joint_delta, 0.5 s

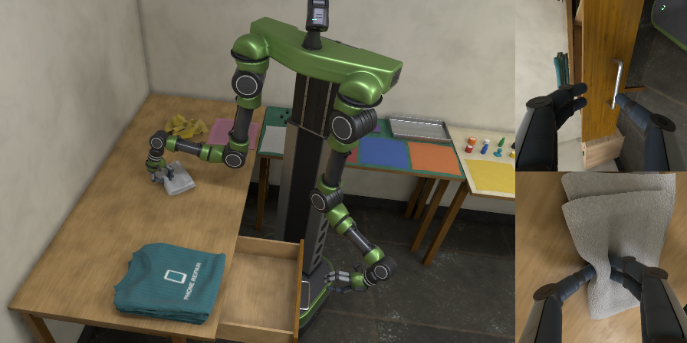R joints 61 2 98 14 -84 138, 270 -561 784, -30 10 -95, -90 30 32, 16, tips 0 -16 142, 12 17 145, -12 18 145. L joints 79 -12 86 20 -97 -140, 228 336 725, 48 -81 -34, -18 29 -94, 40, tips 0 29 146, 12 -28 146, -12 -28 146. Torso joints 629. Base. Camera 1186 645 2113, -61 -45 -65, -62 78 5

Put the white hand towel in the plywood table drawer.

R495506491485489505484t500518493i500482495m500483495 L500500500500500500501t500500500i500500500m500500500 B500500500
